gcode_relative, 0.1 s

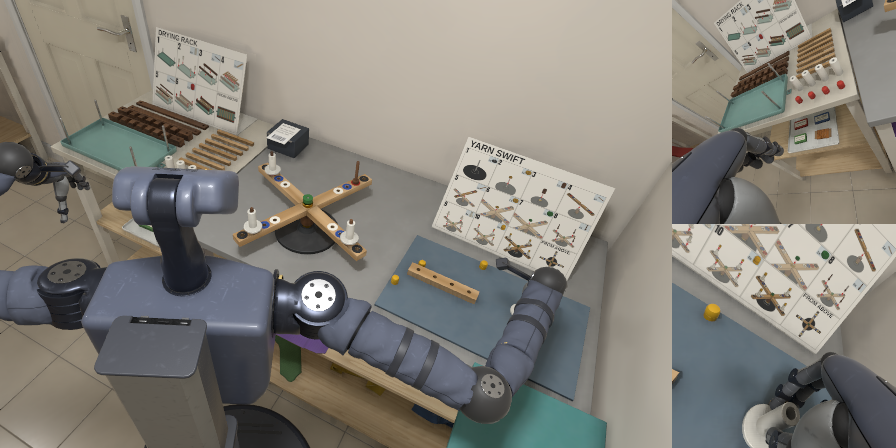R 267 -760 79, 0 0 -100, 81 -58 0, 14, tips 15 32 124, 24 61 125, 6 61 125, -10 40 59, -21 40 54. L 379 372 243, 0 0 -100, -100 0 0, 96, tips 15 12 123, 21 -106 124, 4 -106 125, -13 -107 122, -28 -104 102. Base. Camera -444 -218 1009, 72 -4 -69, 1 -100 7

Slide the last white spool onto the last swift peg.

T1 G91 G1 X13.7 Y14.9 Z9.6 A0.0 B0.2 C1.0 S0.5
T1 M100 (thumb) 0.5 1.0 -0.1
T1 M100 (ring) 0.1 0.9 -1.1
T1 M100 (little) -0.3 0.8 -0.9
